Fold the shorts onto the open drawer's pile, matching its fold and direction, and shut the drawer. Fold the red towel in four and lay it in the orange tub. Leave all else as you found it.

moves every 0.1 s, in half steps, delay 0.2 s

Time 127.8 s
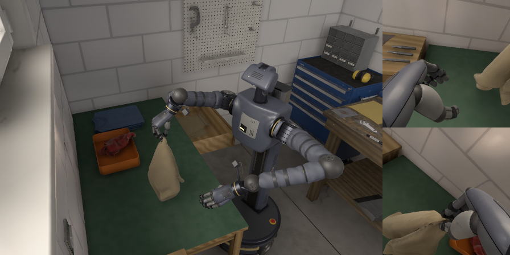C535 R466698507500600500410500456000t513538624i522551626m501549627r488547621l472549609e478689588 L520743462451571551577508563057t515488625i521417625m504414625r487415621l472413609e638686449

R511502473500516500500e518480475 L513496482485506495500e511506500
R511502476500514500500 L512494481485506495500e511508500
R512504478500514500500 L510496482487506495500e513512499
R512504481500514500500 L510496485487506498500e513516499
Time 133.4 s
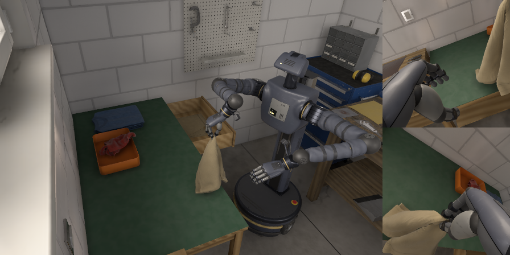C535 R529715534500600500401500488000t513539624i522551626m501550627r488547621l472549609e541682616 L582741490458588522586531540059t515490625i521416625m504415625r487415621l472413609e702694494

hold
hold
hold
hold
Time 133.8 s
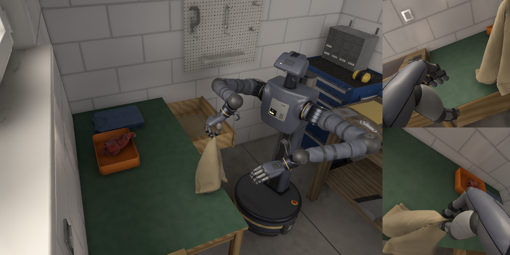C535 R529715534500600500401500488000t513539624i522551626m501550627r488547621l472549609e541682616 L582741490458588522586531540059t515490625i521416625m504415625r487415621l472413609e702694494

hold
hold
hold
hold
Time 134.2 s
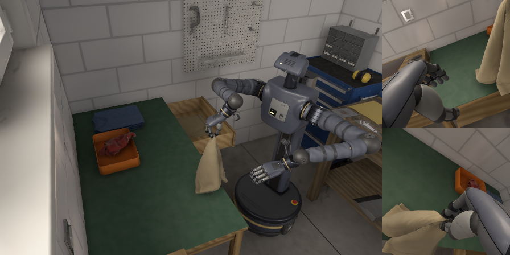C535 R529715534500600500401500488000t513539624i522551626m501550627r488547621l472549609e541682616 L582741490458588522586531540059t515490625i521416625m504415625r487415621l472413609e702694494

hold
hold
hold
hold
hold
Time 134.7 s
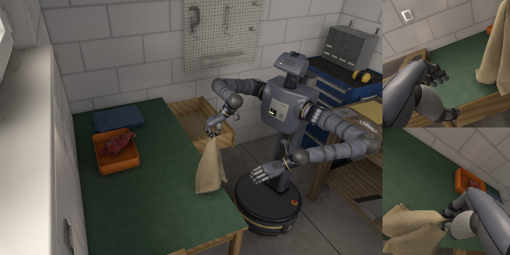C535 R529715534500600500401500488000t513539624i522551626m501550627r488547621l472549609e541682616 L582741490458588522586531540059t515490625i521416625m504415625r487415621l472413609e702694494

hold
hold
hold
R501500501
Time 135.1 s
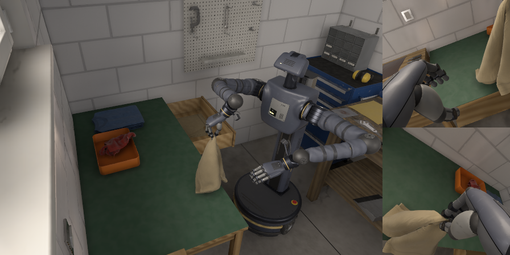C535 R529715534500600500401500488000t513539624i522551626m501550627r488547621l472549609e541682616 L582741490458588522586531540059t515490625i521416625m504415625r487415621l472413609e702694494

R503502503
R507504504
R508506506
R511510506
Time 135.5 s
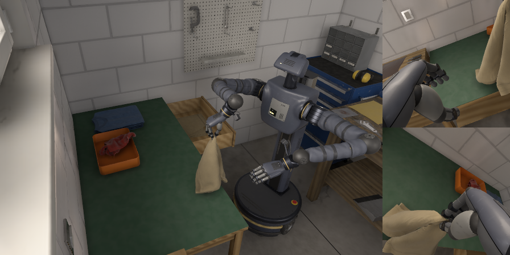C535 R529715534500600500401500488000t513539624i522551626m501550627r488547621l472549609e541682616 L582741490458588522586531540059t515490625i521416625m504415625r487415621l472413609e702694494

R513514507
R514518509500498500500
R513522507
R508526503
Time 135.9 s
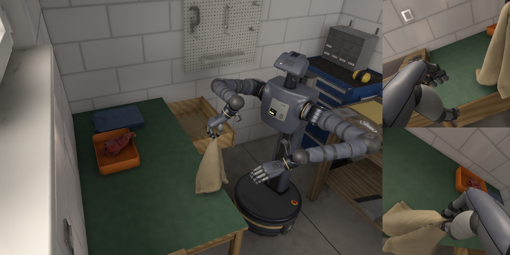C535 R531717535500600500401500488000t513539624i522551626m501550627r488547621l472549609e540683617 L582741490458588522586531540059t515490625i521416625m504415625r487415621l472413609e702694494

R504528502500498500500
R501532501
R499536501499498499500
R499540501
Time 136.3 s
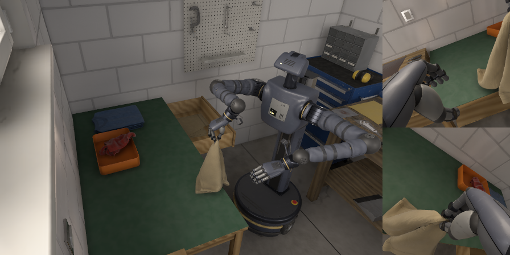C535 R533723536500600500401500486000t513539624i522551626m501550627r488547621l472549609e539686617 L582741490458588522586531540059t515490625i521416625m504415625r487415621l472413609e702694494

R499542501500498500500
R500540500e496516501
R499540501500498500500e494514505
R499536501500498500500
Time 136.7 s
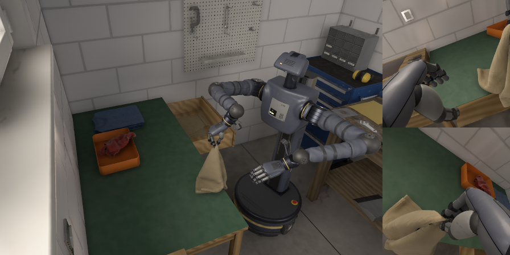C535 R533732536500600500401500485000t513539624i522551626m501550627r488547621l472549609e537691618 L582741490458588522586531540059t515490625i521416625m504415625r487415621l472413609e702694494

R497532503500498500500
R494526500500498500500
R490522498500496500500
R482516495500496500500
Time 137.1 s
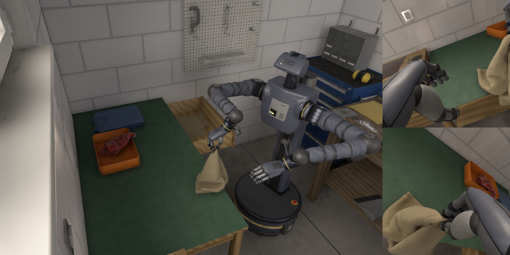C535 R532739536500600500401500483000t513539624i522551626m501550627r488547621l472549609e536694619 L582741490458588522586531540059t515490625i521416625m504415625r487415621l472413609e702694494

R473516495500496500500
R468514492
R463514490500496500500
R461512488
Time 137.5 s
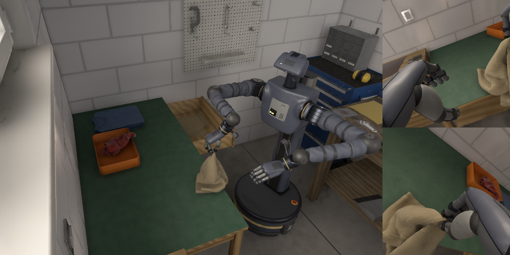C535 R529744535500600500402500481000t513539624i522551626m501550627r488547621l472549609e535697620 L582741490458588522586531540059t515490625i521416625m504415625r487415621l472413609e702694494

R459512489499496501500
R461514490
R461516490500496500500e502504496
R466516491500496500500
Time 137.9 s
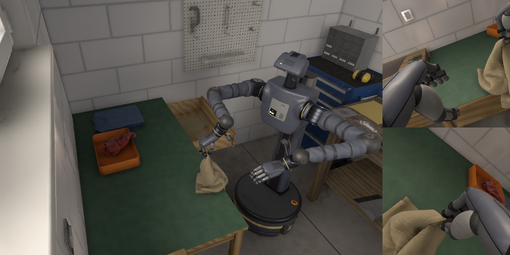C535 R520747533500600500402500478000t513538624i522551626m501549627r488547621l472549609e535699619 L582741490458588522586531540059t515490625i521416625m504415625r487415621l472413609e702694494

R471516492499496501500
R472518494499496501500
R470520495
R473522495500496500500
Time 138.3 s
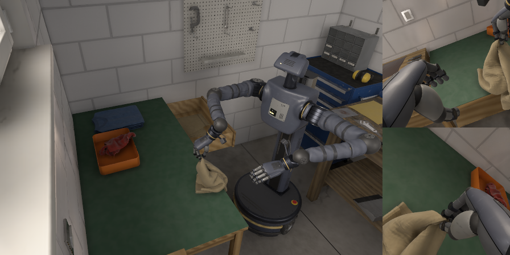C535 R513750531500600500403500475000t513538624i522551626m501549627r488547621l472549609e535701619 L582741490458588522586531540059t515490625i521416625m504415625r487415621l472413609e702694494

R475524494
R476522495499496501500
R477522496
R479520498500498500500
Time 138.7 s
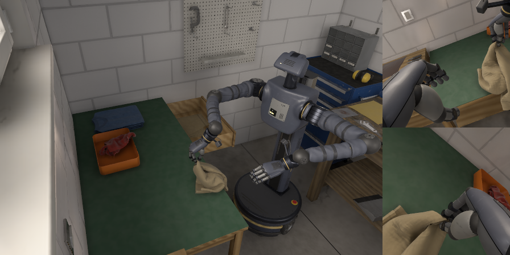C535 R507755530500600500404500473000t513538624i522551626m501550627r488547621l472549609e536704618 L582741490458588522586531540059t515490625i521416625m504415625r487415621l472413609e702694494

R480518497500498500500
R486514497
R490512498500498500500
R493508498500498500500
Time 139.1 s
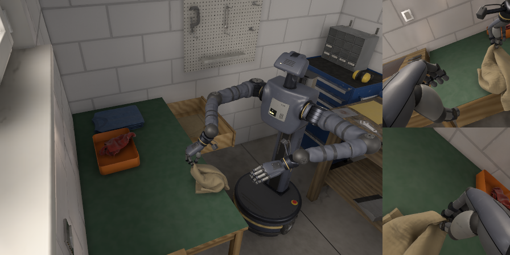C535 R503759529500600500404500471000t513538624i522551626m501550627r488547621l472549609e536707617 L582741490458588522586531540059t515490625i521416625m504415625r487415621l472413609e702694494

R496506498
R497502500
hold
hold
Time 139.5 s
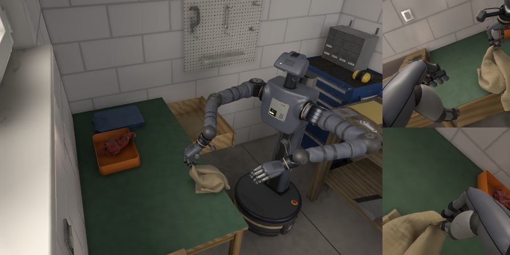C535 R501762528500600500405500470000t513538624i522551626m501550627r488547621l472549609e536708617 L582741490458588522586531540059t515490625i521416625m504415625r487415621l472413609e702694494

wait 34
L501502501499500501500t500504500i500497500m500497500r500497500l500497500
L504508504498500504500
R500500500 L507516507496500507500t500503500i500497500
L510520513491498511500
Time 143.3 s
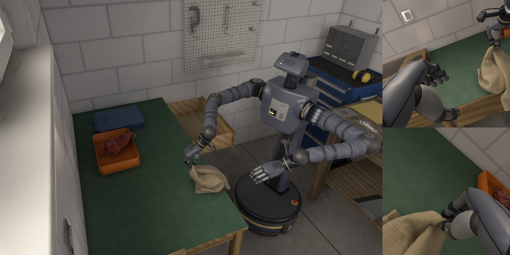C535 R501762528500600500405500470000t513538624i522551626m501550627r488547621l472549609e536708617 L582741490458588521586532540060t515491625i521416625m504415625r487415621l472412609e702694494

L512526516490498515500e525542504
R500500500 L512530522490500518500
R499502499 L514532520488500517500
L511532520488500517500
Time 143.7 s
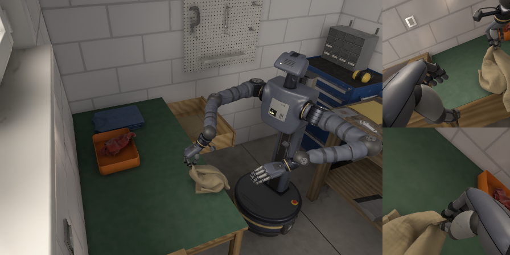C535 R501762528500600500405500470000t513538624i522551626m501550627r488547621l472549609e536708617 L584745492451586516583540538066t515493625i521413625m504412625r487412621l472410609e706699494

L508532520488498517500
R497500500 L506532521488498517500
L508532520488498517500e515544510
R497502500 L508534523490500518500
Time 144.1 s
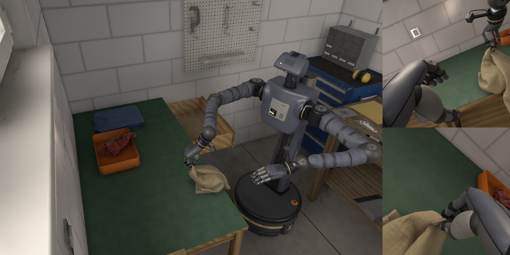C535 R501762528500600500405500470000t513538624i522551626m501550627r488547621l472549609e537708616 L585752496441580509577553535066t515493625i521413625m504412625r487412621l472410609e711711496

L505536526488500519500
R497502500 L503542527488500519500
R497502500 L501542527487498521500
R497504500 L501544530485498522500
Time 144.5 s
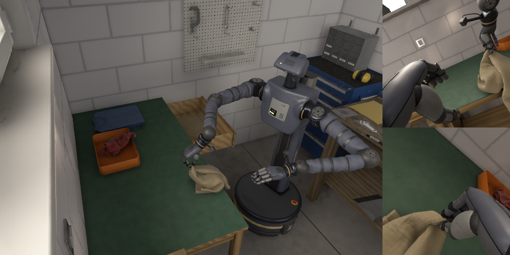C535 R500762528500600500405500470000t513538624i522551626m501550627r488547621l472549609e537709616 L587758500431572502569565530066t515493625i521413625m504412625r487412621l472410609e714721498

R496504498 L499546531485498522500
R496504498 L498548532487498524500e487558515
R496504498 L493550534488498525500
R494504497 L490552539488498525500
